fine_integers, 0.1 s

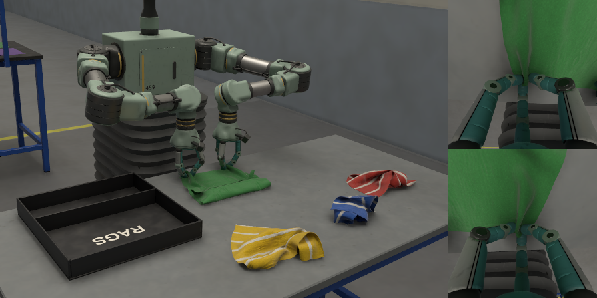R 354 -59 15, 1 -1 -100, -54 -84 0, 7, tips 0 -20 146, 7 2 147, -7 3 147. L 358 97 16, 0 0 -100, 56 -83 0, 7, tips 0 20 146, 9 -2 147, -5 -2 147. Base. Camera 1646 -884 655, -75 57 -34, 59 81 4
35391,-5907,1518,30110,-8854,130,685,0,-1952,14599,683,164,14658,-722,278,14695,35821,9733,1554,30007,9283,-45,735,0,2048,14622,855,-241,14698,-522,-220,14742,0,0,0

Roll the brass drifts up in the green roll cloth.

35491,-5884,1184,30118,-8859,127,1867,0,448,13199,-2417,-1436,11858,2478,-1422,11895,35966,9742,1132,30003,9276,-32,1855,0,-552,13222,-2345,1359,11998,2578,1479,11842,-17,-5,0
